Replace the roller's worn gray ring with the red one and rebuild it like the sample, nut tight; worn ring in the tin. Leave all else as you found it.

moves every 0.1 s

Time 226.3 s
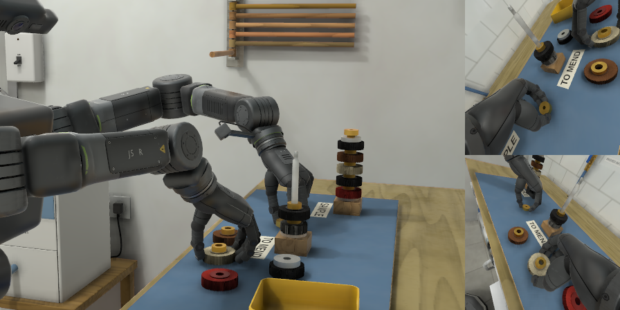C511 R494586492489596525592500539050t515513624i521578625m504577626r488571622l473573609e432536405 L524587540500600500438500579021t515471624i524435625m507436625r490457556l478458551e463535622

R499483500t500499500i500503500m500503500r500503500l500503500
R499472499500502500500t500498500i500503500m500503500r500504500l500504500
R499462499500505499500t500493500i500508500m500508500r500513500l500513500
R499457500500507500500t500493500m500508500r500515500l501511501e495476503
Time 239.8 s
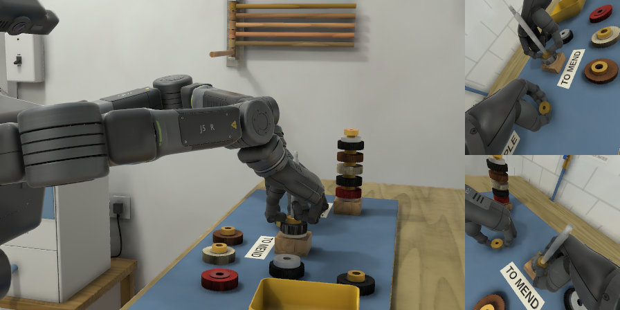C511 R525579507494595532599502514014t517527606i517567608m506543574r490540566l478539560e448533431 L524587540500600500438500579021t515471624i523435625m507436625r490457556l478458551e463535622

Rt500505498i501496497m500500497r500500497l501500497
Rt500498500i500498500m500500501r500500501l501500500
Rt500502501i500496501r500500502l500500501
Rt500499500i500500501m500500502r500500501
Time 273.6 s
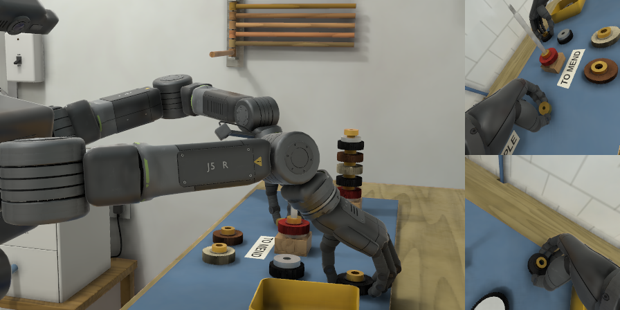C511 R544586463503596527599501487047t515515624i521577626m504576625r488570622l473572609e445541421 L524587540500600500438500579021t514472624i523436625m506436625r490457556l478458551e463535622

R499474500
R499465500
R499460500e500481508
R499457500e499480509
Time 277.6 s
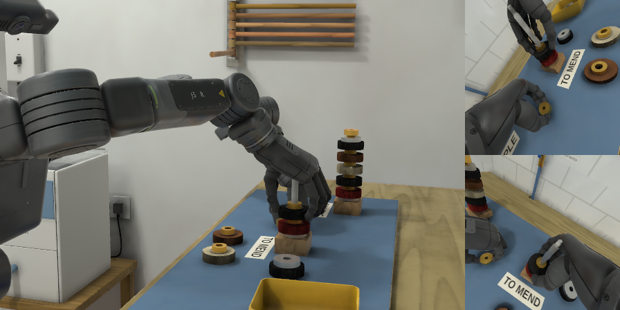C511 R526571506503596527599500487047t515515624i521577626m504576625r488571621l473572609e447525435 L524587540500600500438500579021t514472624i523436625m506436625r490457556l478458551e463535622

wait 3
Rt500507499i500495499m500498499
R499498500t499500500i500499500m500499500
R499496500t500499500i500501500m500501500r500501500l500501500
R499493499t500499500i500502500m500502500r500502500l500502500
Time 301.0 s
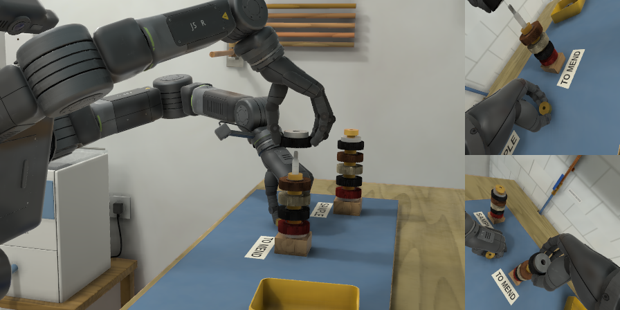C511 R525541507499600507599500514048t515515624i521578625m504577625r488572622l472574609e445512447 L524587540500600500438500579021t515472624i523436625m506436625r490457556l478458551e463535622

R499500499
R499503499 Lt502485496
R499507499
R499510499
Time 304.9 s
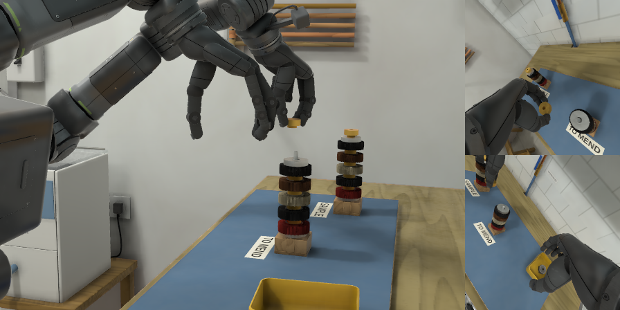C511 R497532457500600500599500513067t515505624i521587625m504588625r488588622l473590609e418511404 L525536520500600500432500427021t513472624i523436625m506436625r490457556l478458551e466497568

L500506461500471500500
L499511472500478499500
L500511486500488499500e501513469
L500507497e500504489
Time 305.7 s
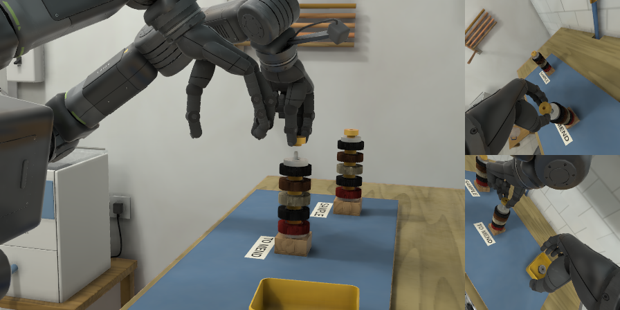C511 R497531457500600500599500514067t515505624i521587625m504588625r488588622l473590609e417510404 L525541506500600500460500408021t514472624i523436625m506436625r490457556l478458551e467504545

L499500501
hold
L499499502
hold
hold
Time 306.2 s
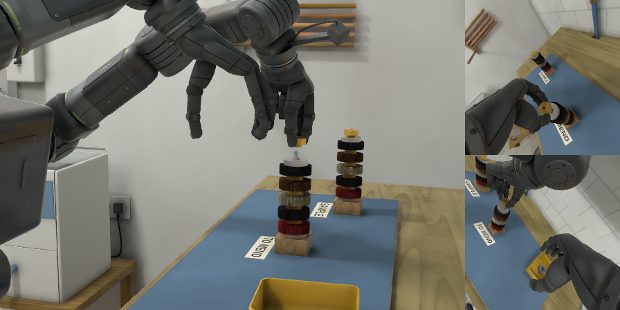C511 R497531457500600500599500513067t515505624i521587625m504588625r488588622l473590609e417510404 L525542506500600500460500408021t514472624i523436625m506436625r490457556l478458551e467504545

hold
R499498502 L499498502
Lt504485496
hold
R499499502 L499499502
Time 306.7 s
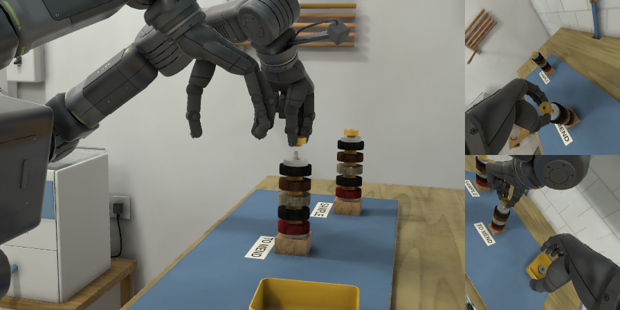C511 R497531457500600500599500513067t515505624i521587625m504588625r488588622l473590609e418510404 L525541506500600500460500408021t515472624i523435625m506436625r490457556l478458551e467504545

hold
hold
L498502501500499500500
L498505501
L498506501
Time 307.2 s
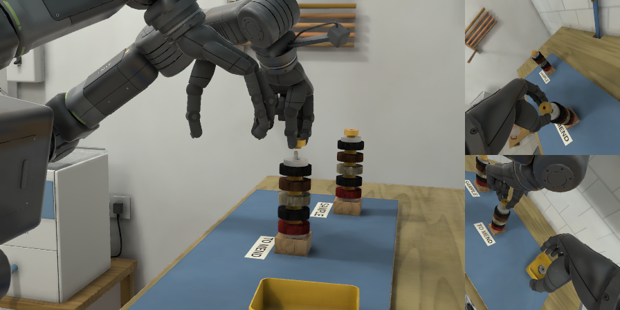C511 R497531457500600500599500513067t515505624i521587625m504588625r488588622l473590609e418510404 L525543506500600500461500408021t515472624i523435625m506436625r490457556l478458551e468504546

L499504502
L499502502
hold
L499500501t501485496
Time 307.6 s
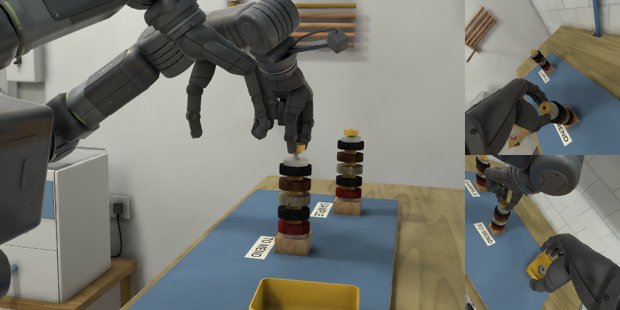C511 R497531457500600500599500514067t515505624i521587625m504588625r488588622l473590609e418510404 L525544507500600500461500408021t515472624i523435625m506436625r490457556l478458551e468504546

hold
hold
hold
L499500501
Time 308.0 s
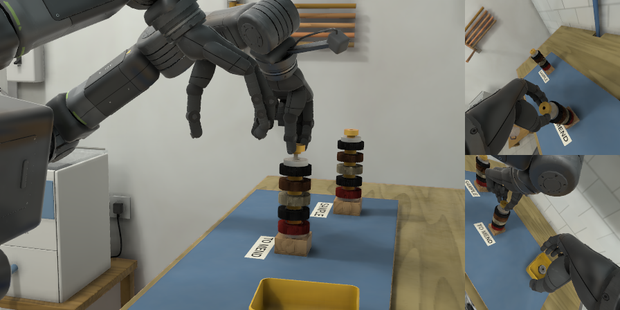C511 R497531457500600500599500514067t515505624i521587625m504588625r488588622l473590609e418510404 L525545506500600500461500408021t514472624i523435625m506436625r490457556l478458551e468504546

L500502501500501500500
L500503501500504500500
L499502501500509500500
L498500502500520500500
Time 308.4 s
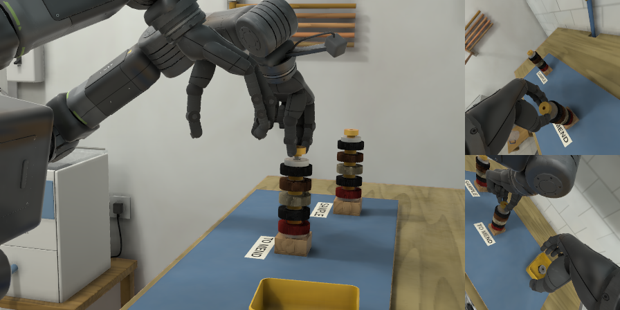C511 R497531457500600500599500513067t515505624i521587625m504588625r488588622l473590609e418510404 L525546506500600500455501411021t514472624i523435625m506436625r490457556l478458551e469504548

L499500502499532500500e499488533
L500500502499545501500
L499500502500555501500
L499500501500558500500e503505558
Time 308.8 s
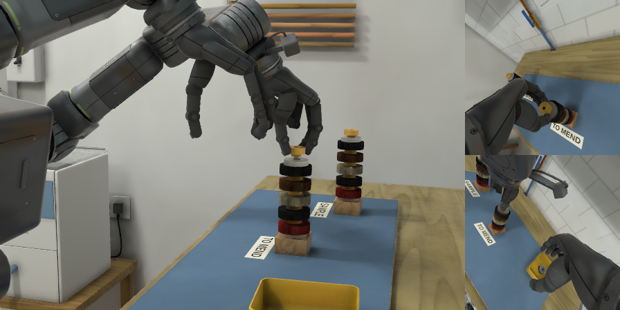C511 R497531457500600500599500514067t515505624i521587625m504588625r488588622l473590609e418510404 L525546507500600500410500456021t514472624i523435625m506436625r490457556l478458551e469500568

L499500501499558500500
L498500501499558500500e506521550
L499500502500556500500
L499500501500553500500
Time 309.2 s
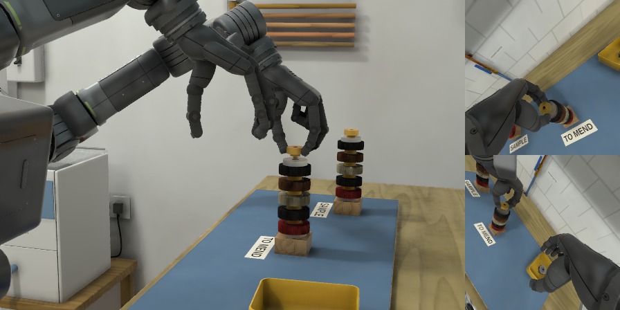C511 R497531457500600500599500513067t515505624i521587625m504588625r488588622l473590609e418510404 L525546507500600501408500540021t514472624i523435625m506436625r490457556l478458551e471508588

R499499500 L500500501499551500500
L500499501499552500500e521545502
L500500501500553500500
L500500502500553501500
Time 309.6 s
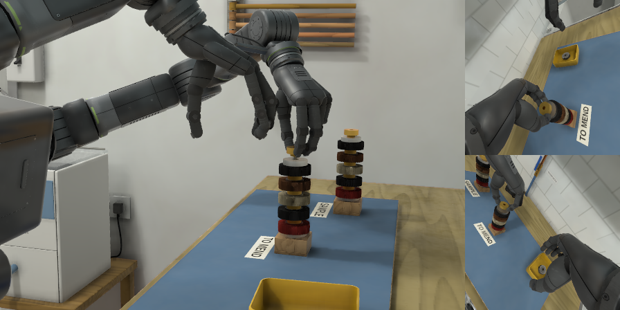C511 R497531457500600500599500513067t515505624i521587625m504588625r488588622l473590609e418510404 L525546507500600500463500593021t514472624i523435625m506436625r490457556l478458551e478525590

L499500501501555500500
L499499500500548500500
L499497500500527500500
L498496500
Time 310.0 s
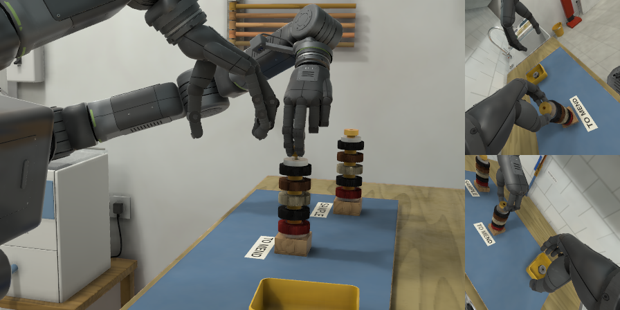C511 R497531457500600500599500513067t515505624i521587625m504588625r488588622l473590609e418510404 L526546507499600500525500597021t514472624i523435625m506436625r490457556l478458551e482529576

L498495501
hold
hold
hold
L498498501500499500500t501491498i499507498m500502500
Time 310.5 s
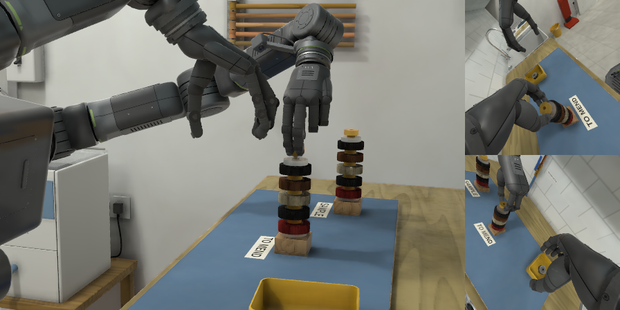C511 R497531457500600500599500514067t515505624i521587625m504588625r488588622l473590609e418510404 L526545507500600500526500597021t514472624i523435625m506436625r490457556l478458551e482528575

L498500501500498500500t500498500i500501500m500501500
L499500501500496500500t500501500i500499500m500499500
L499500501500492500500t500501500i500498500m500498500
L499500500500481500500t500502500i500498500m500497500
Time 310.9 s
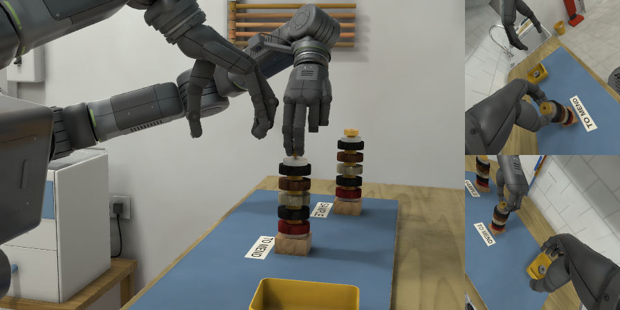C511 R497531457500600500599500513067t515505624i521587625m504588625r488588622l473590609e418510404 L525545507500600500519500598025t514474624i523433626m506434625r490457556l478458551e482529578

L499500500500469500500t500502500i500498500m500497500
L499499501500458499500t501504500i500496500m500495500r500501502l500501502e491493532
L498498501500452499500r500501504
L497498500500449500500r500503505l501502505e488480517
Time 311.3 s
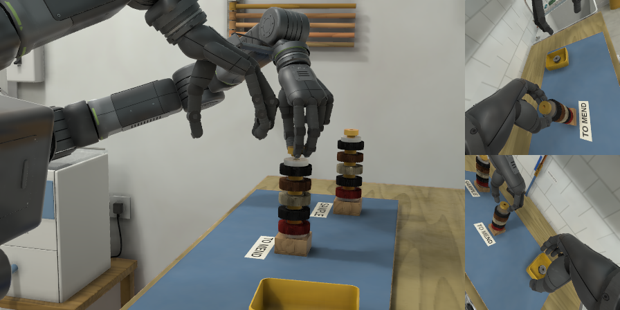C511 R497531457500600500599500514067t515505624i521587625m504588625r488588622l473590609e418510404 L525546507501600501462499592033t515477624i523429626m506429626r490458558l478459553e479526590

L498499499499449500500r500501506l500501504
L499499499499448500500r500500504l500500503e491474494
L499499499499446501500r500499503l500500502
L499498498500443500500r500500502
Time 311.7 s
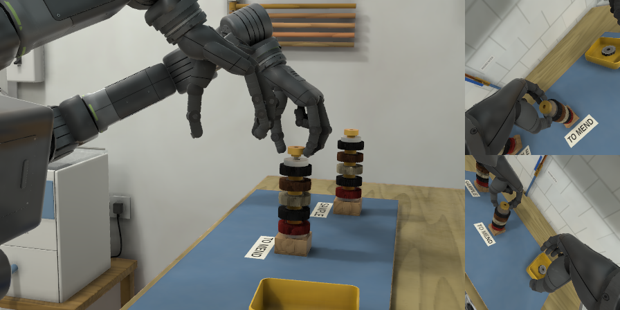C511 R497531457500600500599500513067t515505624i521587625m504588625r488588622l473590609e418510404 L525546507500600500407500538034t515478624i523429626m506429626r490459564l478460557e475515589

L499499499500443500500l500500501e496475457
L499499499500442500500r500501501l501500501
L499499499500441500500r500501501e496486442
L499499499501441500500e493490436
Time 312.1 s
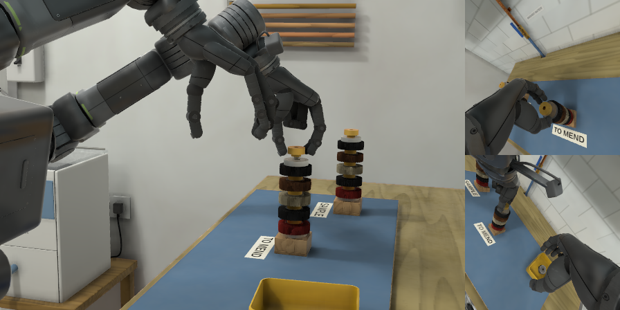C511 R497531457500600500599500513067t515505624i521587625m504588625r488588622l473590609e418510404 L526546507500600499412500453034t515478624i523429626m506429626r490460565l479460558e473506568

L499499500501441501500l500501501e491498434
L498499500500451501500e491504444
L497499500500473500500
hold
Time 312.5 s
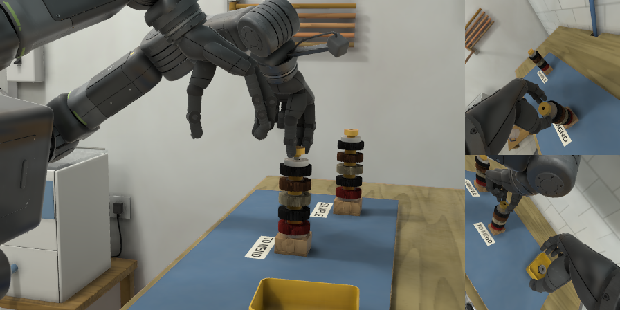C511 R497531457500600500599500513067t515505624i521587625m504588625r488588622l473590609e418510404 L525546506500600500461500408034t515478624i523429626m506429626r490460566l479461559e470506547

hold
hold
L500499500500501500500t500495500i500505500m500505500
L500499500500502500500
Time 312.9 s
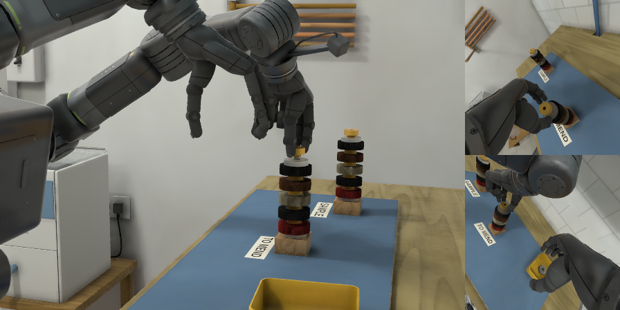C511 R497531457500600500599500514067t515505624i521587625m504588625r488588622l473590609e418510404 L525546506500600500461500408032t515477624i523430626m506430626r490460566l478461559e470506547

L499499501500503500500t500495500i500506500m500506500
L498499502499503500500t500496500i500505500m500505500
L498499502499503500500t500499500i500501500m500501500
L499499501500506500500t501489497i500505498m500505498r500499499l500500499
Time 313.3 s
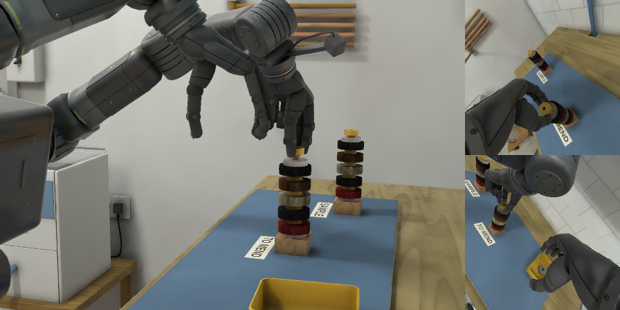C511 R497531457500600500599500513067t515505624i521587625m504588625r488588622l473590609e418510404 L525546507500600500457500410024t515474625i523434626m506435626r490460566l478461559e470505549

L500499501500518500500t502478493i499510497m500509496r500500497l501500497
L499499501500531500500t502472490i498514495m500513494
L499499502500544500500t502474490r500500497l501499497e500491545
L499499502499554500500t502474490i498516495m500514494r500500497l501499498
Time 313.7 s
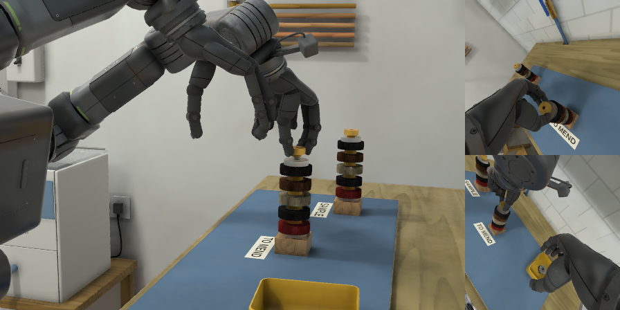C511 R497531457500600500599500513067t515505624i521587625m504588625r488588622l473590609e418510404 L525546506500600500423500437021t516471624i524435625m506436625r490460563l479461556e470502561

L498498502499559500500r500500497l500500498e503505558
L498498502500559500500r500500497l500500498
L499499501500557500500e505521547
L499499501499556500500r500499497l500499498
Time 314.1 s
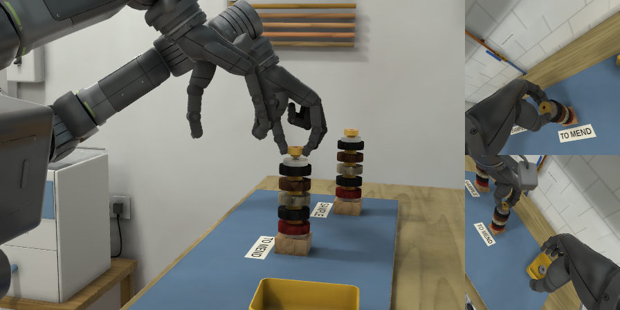C511 R497531457500600500599500513067t515505624i521587625m504588625r488588622l473590609e418510404 L525546507500600501402500519020t516471624i525435625m507436625r490460559l479460554e471507585

L499499501499554500500
L499498501499552500500
L500498500500552500500r499499499l500499499e517539501
L500498501500553500500e521543485
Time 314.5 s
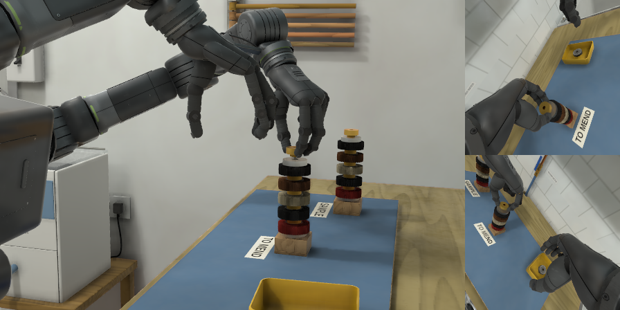C511 R497531457500600500599500513067t515505624i521587625m504588625r488588622l473590609e418510404 L525546507500600500445500584020t516471624i525435625m507436625r490459557l478459552e477522592

L500499501500554501500
L499499501500555500500t501474491m499513495r500499499
L498498500500547499500
L498499500500526500500
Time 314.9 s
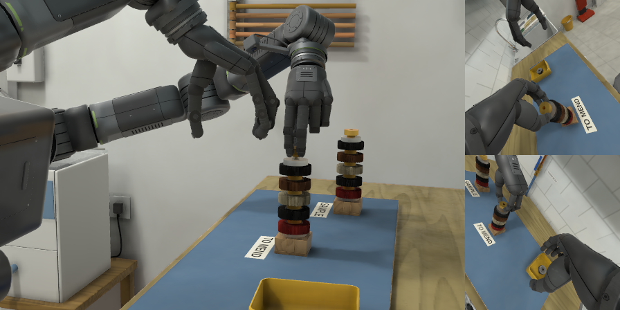C511 R497531457500600500599500513067t515505624i521587625m504588625r488588622l473590609e418511404 L526546507500600500519500598020t516471624i525436625m506436625r490458556l478459551e483530578

L498499500500508500500t501476491i497514495m500512495r500499499
Lt501477492i497513496m500511496
Li497512496
Lt501481494i497511497m500509496
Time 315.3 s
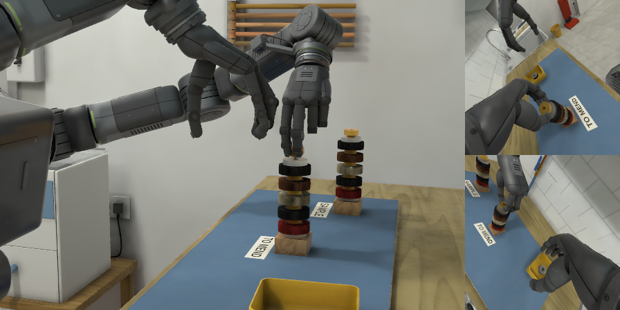C511 R497531457500600500599500514067t515505624i521587625m504588625r488588622l473590609e418511404 L525546507500600500526500597020t515471624i525436625m506436625r490457556l478459551e483530576

L499499501500497500500t500492498i499505499m500504499
L499499501500493500500t500501500i501500500m500500499
L499499501500482500500i501499500m500499500e497499518
L499499500500470500500t501501500i500498500m500498500
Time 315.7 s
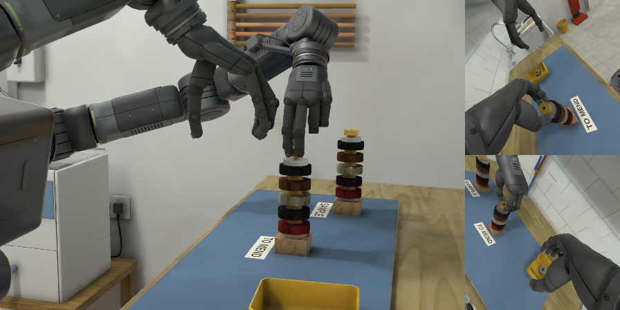C511 R497531457500600500599500514067t515505624i521587625m504588625r488588622l473590609e418510404 L525546507500600500513500599024t515473624i525434626m506434625r490457556l478459551e482530580

L498498501500459500500t501501500i500498500m500498500
L498499501500452500500t501504500i500496500m500496500r500500501e490487528
L499499500500449500500t500505500i499495500m500495500r500501502l500501504
L499499499500449500500r500502506l500501503
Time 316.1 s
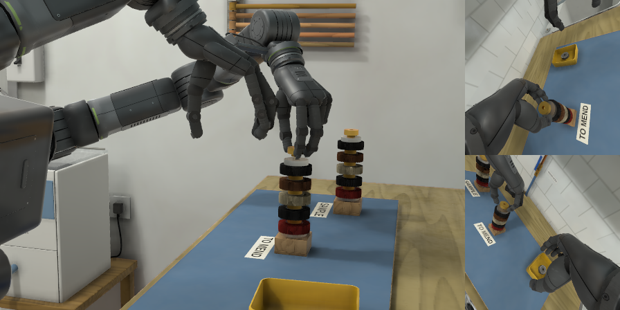C511 R497531457500600500599500513067t515505624i521587625m504588625r488588622l473590609e418510404 L525546507500600500447500585032t516477624i525430626m506430625r490458557l478459552e478525592

L498499498500448500500t499501500i499499500m500498500r500501504l501502506
L498498499500445500500l501501504e494474483
L499498499499444500500r500502503l501501504
L499498499500443500500r500502503l500500502e496475461
